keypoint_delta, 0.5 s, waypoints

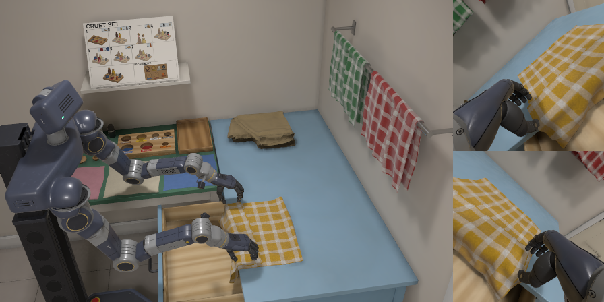R 4 1294 1194, 17 98 5, 95 -17 26, 46, tips 15 16 124, 21 78 126, 4 77 125, -13 77 122, -27 80 109. L -37 1294 1511, 17 98 0, -98 17 0, 46, tips 15 -16 124, 21 -77 125, 4 -78 125, -12 -77 122, -27 -80 109. Base. Camera 2117, -3 57 82, 100 4 0

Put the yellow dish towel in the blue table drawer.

R522461504493498498485505494t500500500i500500500m500501500r500500500l500500500 L523461502482498500492505502t500500500i500500499m500500500r500500500l500500500
